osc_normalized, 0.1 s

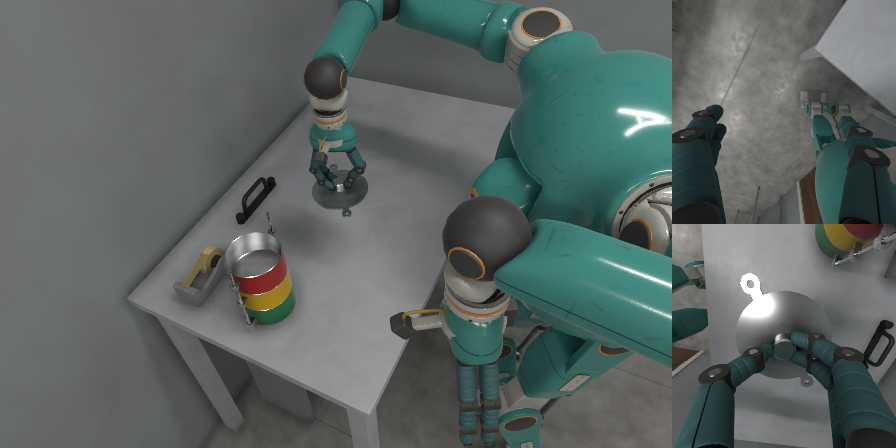R 421 -163 217, -1 0 -100, 96 -29 -1, 16, tips 0 -19 145, 12 15 147, -12 13 146. L 286 334 340, 0 0 -100, 0 -100 0, 126, tips 0 75 145, 12 -74 147, -12 -74 147. Base. Camera 393 614 903, 4 -69 -72, -99 4 -10

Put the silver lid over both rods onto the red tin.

[0.083, 0.072, 0.064, -0.006, -0.002, -0.114, 0.99, 0.000, 0.000, 0.000, 0.000, 0.000, 0.000, 0.000, 0.000, 0.000, 0.000, 0.000, 0.000, 0.000, 0.000, 0.000, -1.00, 0.000, 0.000, 0.000, 0.000, 0.000, 0.000, 0.000, 0.000, 0.000, 0.000, 0.000, 0.000]
